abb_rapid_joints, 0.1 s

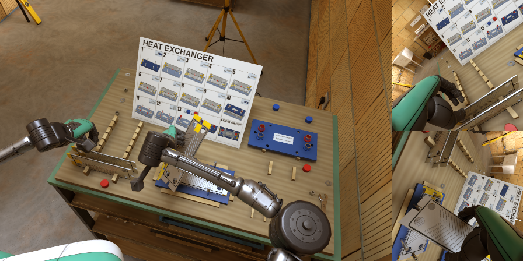R joints 101 26 -88 106 58 -90 9, 511 -47 189, 33 -63 -71, 61 71 -35, 64, tips 15 9 124, 24 91 125, 6 85 125, -10 41 59, -21 40 54. L joints 55 69 -44 123 55 -78 47, 486 257 136, 0 1 -100, -100 -1 0, 11, tips 15 -34 124, 24 -59 125, 7 -60 125, -10 -41 66, -22 -39 59. Torso joints 282. Base. Camera 85 -162 907, 58 13 -81, 26 -97 4
T_ROB_R: MoveAbsJ [101.4,25.7,-88.4,105.6,57.6,-89.8,8.8], vmax, fine, tool0;
T_ROB_R: g_MoveTo 64.1;
T_ROB_R: Set_thumb [15.1,9.0,124.1];
T_ROB_R: Set_index [24.2,90.8,125.0];
T_ROB_R: Set_middle [6.2,85.4,125.2];
T_ROB_R: Set_ring [-9.6,41.2,59.2];
T_ROB_R: Set_little [-21.4,40.2,53.9];
T_ROB_L: MoveAbsJ [54.6,68.9,-44.1,123.0,55.0,-78.5,47.3], vmax, fine, tool0;
T_ROB_L: g_MoveTo 11.0;
T_ROB_L: Set_thumb [15.1,-33.6,124.0];
T_ROB_L: Set_index [23.9,-59.2,125.3];
T_ROB_L: Set_middle [6.5,-59.9,125.1];
T_ROB_L: Set_ring [-9.7,-40.5,66.2];
T_ROB_L: Set_little [-21.6,-39.1,58.9];
Set_torso [281.8];
Set_base [0.0,0.0,0.0];

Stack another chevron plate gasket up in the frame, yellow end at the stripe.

T_ROB_R: MoveAbsJ [96.2,30.5,-84.4,106.2,55.9,-89.0,32.3], vmax, fine, tool0;
T_ROB_R: g_MoveTo 49.1;
T_ROB_R: Set_thumb [15.5,13.1,124.1];
T_ROB_R: Set_index [23.7,87.2,125.4];
T_ROB_R: Set_middle [6.2,85.0,125.1];
T_ROB_R: Set_ring [-9.7,41.4,58.9];
T_ROB_R: Set_little [-21.0,40.2,53.9];
T_ROB_L: MoveAbsJ [54.4,68.8,-44.3,123.0,54.7,-78.4,47.4], vmax, fine, tool0;
T_ROB_L: g_MoveTo 11.3;
T_ROB_L: Set_thumb [15.1,-33.4,123.5];
T_ROB_L: Set_index [23.8,-58.8,125.3];
T_ROB_L: Set_middle [7.3,-59.7,125.8];
T_ROB_L: Set_ring [-9.8,-40.6,65.5];
T_ROB_L: Set_little [-21.2,-39.1,58.3];
Set_torso [283.9];
Set_base [-0.1,0.2,0.0];
